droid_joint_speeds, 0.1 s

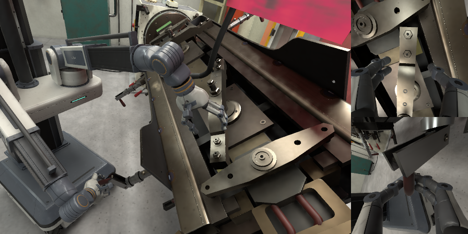R joints 3 63 152 45 -95 17, 474 -20 506, -35 73 -59, 72 -19 -66, 20, tips 0 -20 145, 12 17 146, -12 17 147. L joints -11 108 246 -25 -78 27, 806 128 924, 54 32 -77, -77 -18 -62, 78, tips 0 48 146, 12 -47 146, -12 -47 146. Torso joints 399. Camera 921 -345 1273, -36 73 -58, 83 53 16

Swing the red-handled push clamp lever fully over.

[0.00, 0.00, 0.000, 0.00, 0.00, 0.00, 0.86, 0.000, -0.015, 0.002, 0.000, -0.026, 0.001, 0.000, 0.025, 0.003, 0.00, 0.00, 0.000, 0.00, 0.00, 0.00, 0.38, 0.000, 0.000, 0.000, 0.000, 0.000, 0.000, 0.000, 0.000, 0.000, 0.000]
